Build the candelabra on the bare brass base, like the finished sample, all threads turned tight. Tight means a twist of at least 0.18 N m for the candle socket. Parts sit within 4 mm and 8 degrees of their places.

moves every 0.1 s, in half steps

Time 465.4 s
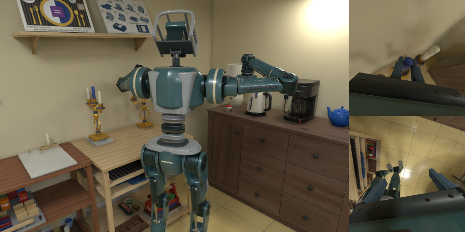C516 R606575596501600499593499464110e633544531 L429581764500571571600500500020e412562655

hold
hold
hold
L500496500
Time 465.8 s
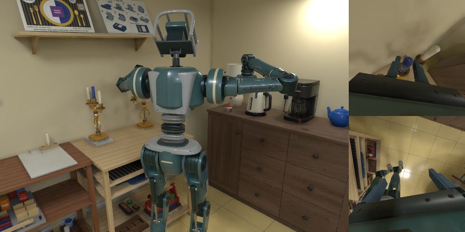C516 R606575596501600499593499464110e633544531 L429581764500571571600500500033e412563655

L500482500
L500464500
L500442500
L502426499
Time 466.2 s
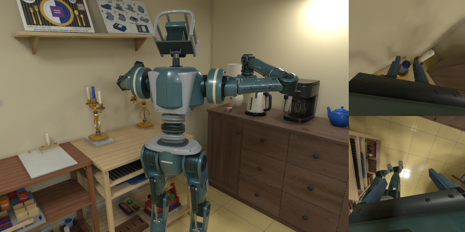C516 R606575596501600499593499464110e633544531 L429572764500571571600500500033e413560656

L502420499
L500424500
L498440501
L500460500
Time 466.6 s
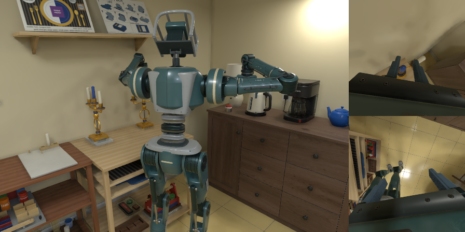C516 R606575596501600499593499464110e633544531 L429558763500571571600500500033e417552658

L500482500
L500494500
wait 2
B498501500
B494503501
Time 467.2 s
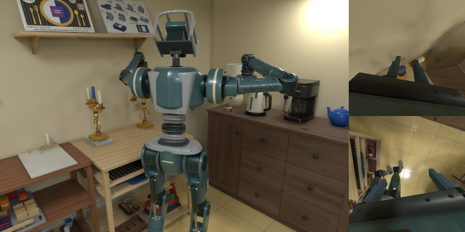C516 R606575596501600499593499464110e633544531 L429556763500571571600500500033e417550658

L498500501 B487507502
B479512503
B471516504
B465519505
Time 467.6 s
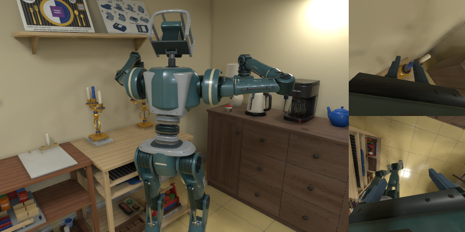C516 R600575592501600499593499464110e626544526 L423556759499571570600500501033e409550652

B459522506
B454526507
B449528508
B445530508
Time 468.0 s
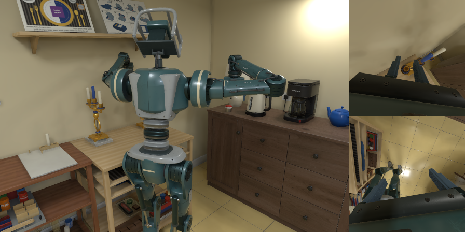C516 R581575579501600499594499466110e610544515 L400556741498571570600500503033e391550636

B442532508
B439533509
B437534510
B436535510
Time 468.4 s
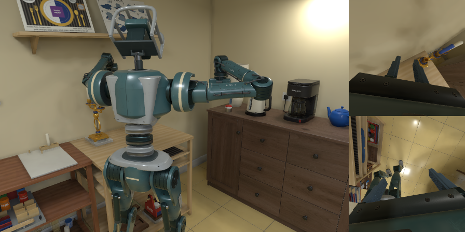C516 R558575562501600499595499469110e589544498 L373556719496571570600500506033e367550614

B437535509
B438534509
B439533509
B442532508
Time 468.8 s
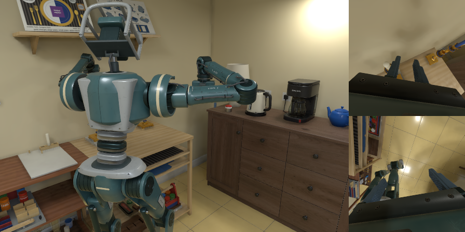C516 R538574546501600499596499471110e568544481 L348556699494571570600500508033e342550590

B445530508
B449527507
B454525507
B460522506
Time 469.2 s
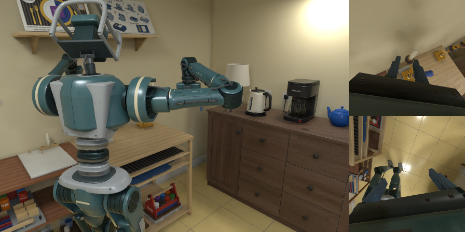C516 R516574527501600500596499474110e550544466 L323556676493571570599500510033e323550570

B466519505
B473515504
B480511503
B487507502
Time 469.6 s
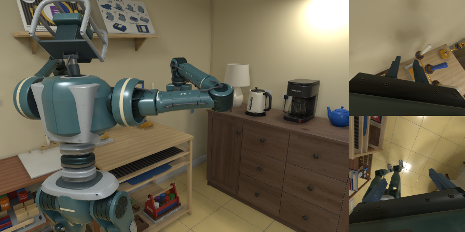C516 R506574519501600500597499475110e541544458 L311556665492571570599500512033e312550559

B494504501
hold
hold
hold
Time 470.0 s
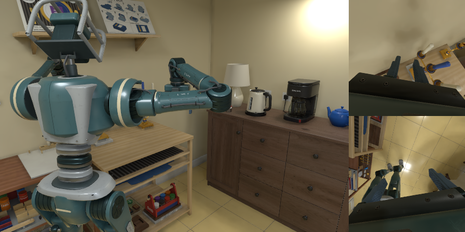C516 R505575518501600500597499475110e540544457 L310556664491571570599500512033e310550558

hold
hold
hold
hold
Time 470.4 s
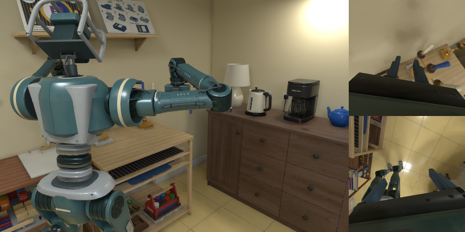C516 R505575518501600500597499475110e540544457 L310556663491571570599500512033e310550558

L491518496500498500503
L480540488500496500500
L466568482500492500500
L457586478500490500500
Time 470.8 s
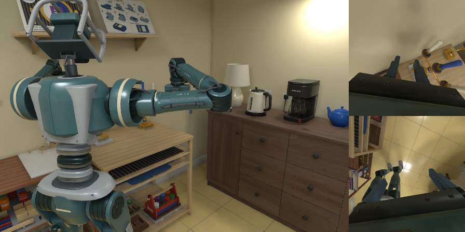C516 R505575518501600500597499475110e540544457 L305566661488571570599500516036e306555554

L450598474500488500500
L449600472500488500500
L449602472500488500500
L452602473500488500500
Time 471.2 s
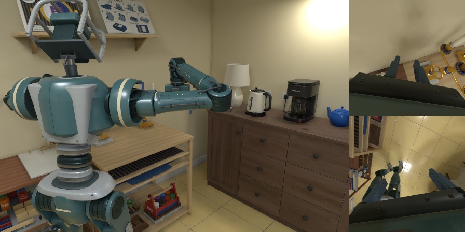C516 R505575518501600500597499475110e540544457 L294588655482571569597501525036e297563545

L452602473500488500500
L449602472497488499500
L449602472497488499500
L449600472500488500500
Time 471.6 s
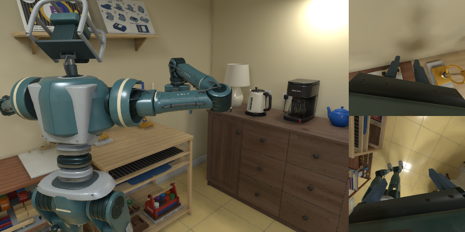C516 R505575518501600500597499475110e540544457 L285607650477571566595501532036e292569538

L451600471500488500500
L451600471500488500500
L456598476500490500500
L463594481500492500500
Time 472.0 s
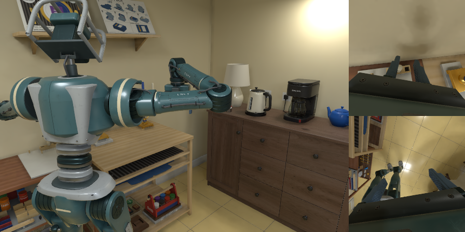C516 R505574518501600500597499475110e540544457 L273630643471571564591500541036e291574535

L477576487500494500500
L490552494
L499526498
hold
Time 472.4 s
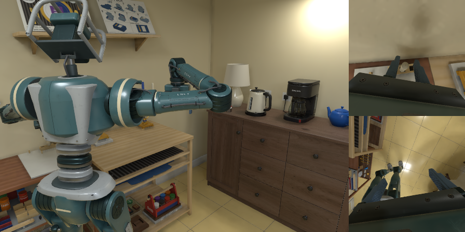C516 R505575518501600500597499475110e540544457 L271640642470571564591500542036e294579536

hold
hold
L500516500
L500532500
L501546502
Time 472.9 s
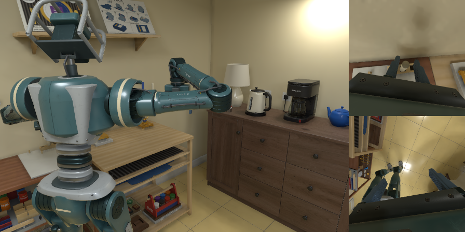C516 R505575518501600500597499475110e540544457 L271642642470571564591500542036e295580536

L500548500
L502540499
L500528500
L500514500
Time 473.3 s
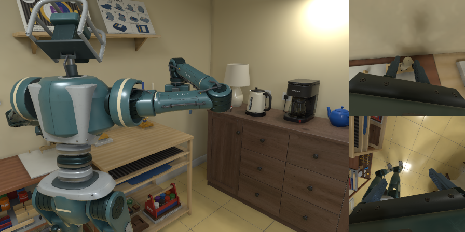C516 R505575518501600500597499475110e540544457 L271651642470571564591501542036e300584538

hold
hold
hold
L498500501498498501476
hold
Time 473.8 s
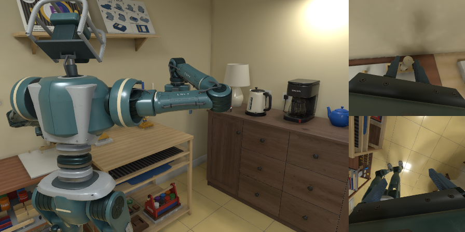C516 R505575518501600500597499475110e540544457 L271652642469571563590501543034e300585539

L500500500500500500500
hold
hold
hold
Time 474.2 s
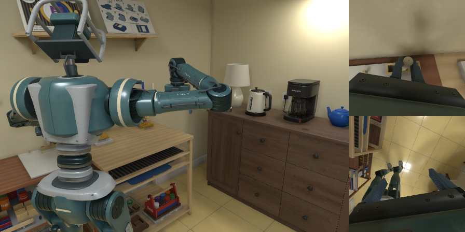C516 R505575518501600500597499475110e540544457 L271652642469571563590501543020e300585539

L500490500
L501472502500500500490
L501454502
L502442499
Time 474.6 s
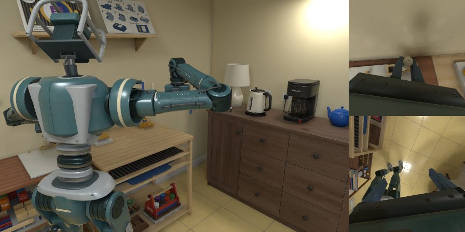C516 R505575518501600500597499475110e540544457 L272645642469571563590501543020e297582537

L500424500
L500406500
L506392499500502500500
L514390497
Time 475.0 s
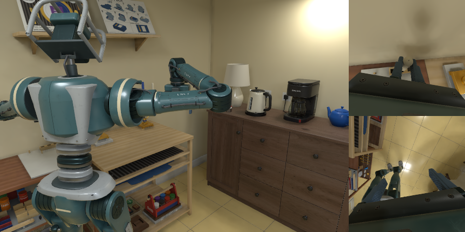C516 R505575518501600499597499475110e540544457 L272625642470571564591501542020e290574534

L533394494500504500500
L555406489500506500500
L573418484500510500500
L587432481500512500500
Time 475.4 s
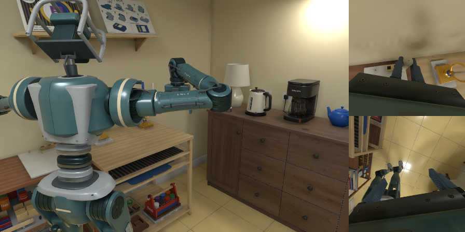C516 R505575518501600499597499475110e540544457 L283607640472571565592501538020e286566530

L595440480499512498500
L598444480499512498500e498486501
L600444479500512500500e503488510
L600444479500512500500
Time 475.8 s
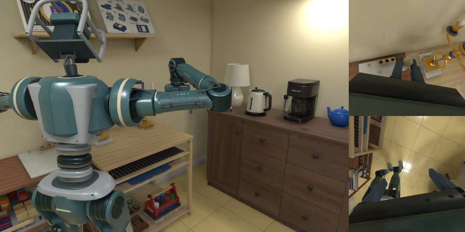C516 R505575518501600499597499475110e540544457 L306594635479571567596501529020e285563530

L600444479500512500500
L598444480500512500500
L598444480500512500500
L598442480499512498500
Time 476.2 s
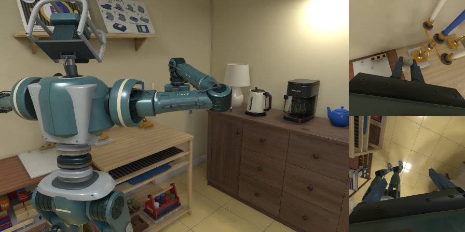C516 R505574518501600500597499475110e540544457 L327581631485571569598501521020e289564536

L598444480499510498500
L594446480500510500500
L579456483500510500500
L557468488500508500500
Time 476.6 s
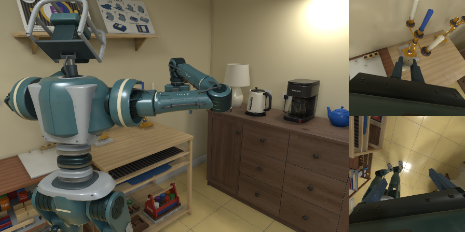C516 R505575518501600500597499475110e540544457 L345571627490571569599501514020e297565546

L533482494
L514492497
hold
hold
hold
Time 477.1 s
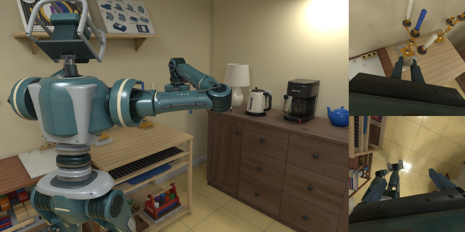C516 R505575518501600500597499475110e540544457 L348569626490571570599501513020e300565548

B502499500
B508495499
B516490497
B525485495
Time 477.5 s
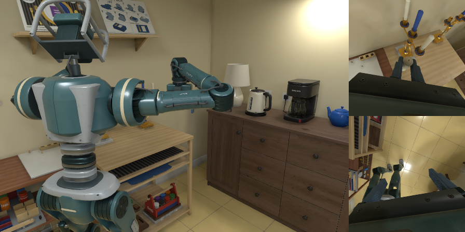C516 R507574520501600500597499475110e542544459 L351569629491571570599501512020e303565551

B533480494
B540475493
B546471491
B551468490
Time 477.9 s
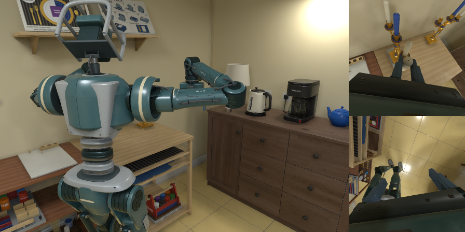C516 R525574533501600500596499472110e556544469 L371569646493571570600501510020e318565566

B554466490
B557465489
B559464489
B560463489
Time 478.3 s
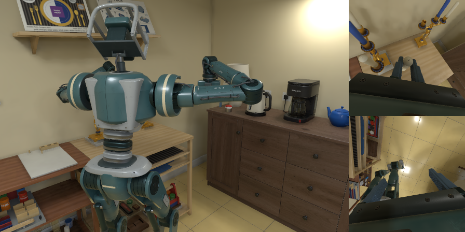C516 R548574549501600500595499469110e576544484 L398569667495571570600501507020e342565589

B558463489
B556465489
B552468490
B548471491
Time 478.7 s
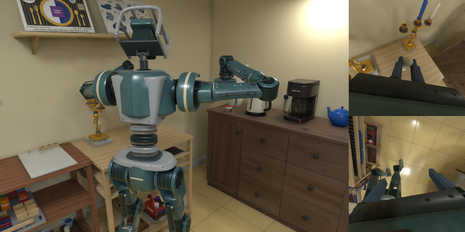C516 R570575564501600499594499466110e597544498 L424569686497571570600501504020e367565610

B542474492
B535478494
B528483495
B520488496
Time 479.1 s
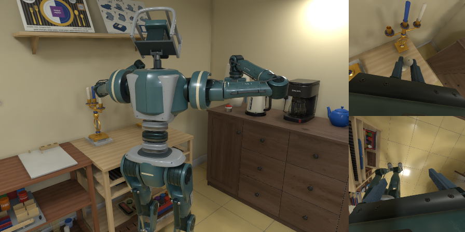C516 R583575572501600499594499465110e611544507 L439569696498571570600501502020e383565624

B511493498
hold
hold
hold
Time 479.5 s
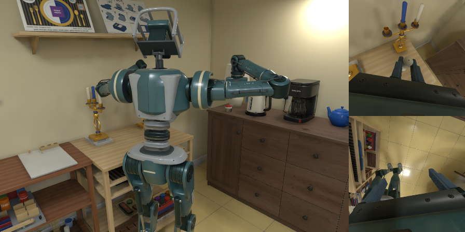C516 R585574573501600499593499464110e614544509 L442569698498571570600501502020e386565626

hold
hold
hold
hold
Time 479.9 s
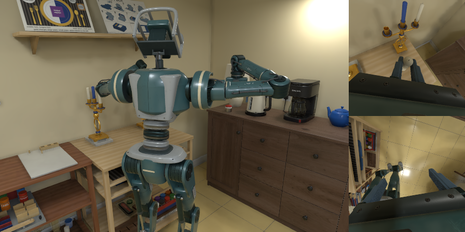C516 R586575573501600499593499464110e613544508 L442569698498571570600501502020e386565626

L489500513
L475500531
L456500550
L445500563
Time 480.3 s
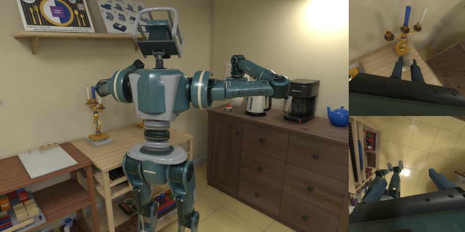C516 R586575573501600499593499464110e614544509 L436569706498571570600501502020e385564626

L437498574
L434498577
L432498578500502500500
L432500578
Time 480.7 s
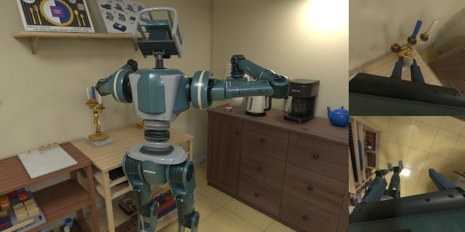C516 R586575573501600499593499464110e614544509 L423569720499572570600501501020e385563626

L435500579
L441504578501500502500
L457514574
L475524569
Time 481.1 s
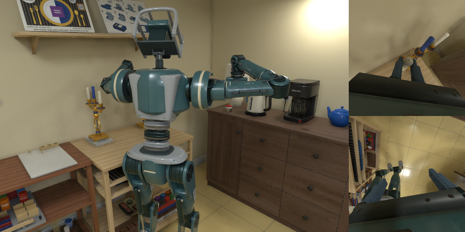C516 R586574573501600499593499464110e614544508 L411571736499572569600501500020e393560631

L489530562
L498534553
L502532535
L503528519
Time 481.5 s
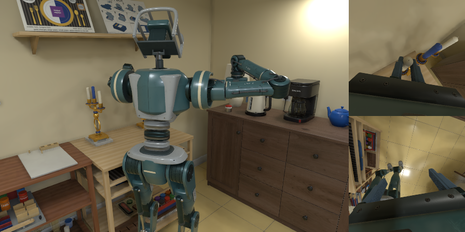C516 R586575573501600499593499464110e614544508 L409578748499572570600501501020e403557637

L501516506
L501508502
hold
hold
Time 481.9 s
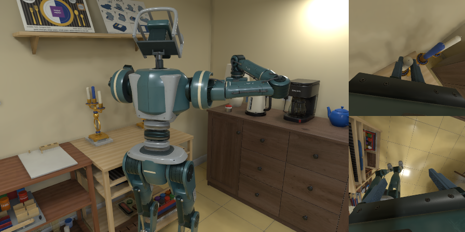C516 R586575573501600499593499464110e614544509 L409580748499572570600501501020e404558637

L502506499
L502512499
L500518500
L500520500
